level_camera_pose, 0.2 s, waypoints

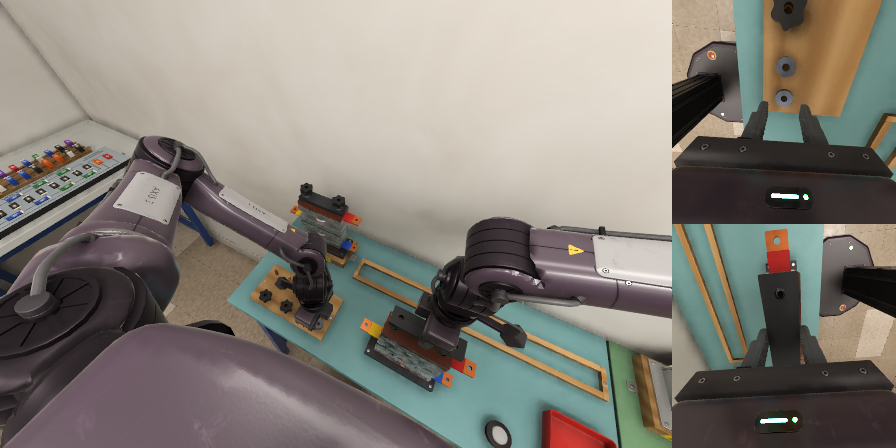R 185 528 156, 0 100 0, -48 0 -87, 40. L -54 712 247, 0 100 0, 48 0 88, 41. Base. Camera 779, 0 77 64, 100 0 0
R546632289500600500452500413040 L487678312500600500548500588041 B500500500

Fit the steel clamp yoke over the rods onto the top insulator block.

R546632289500600500452500413030 L487678312500600500547500588041 B501500500
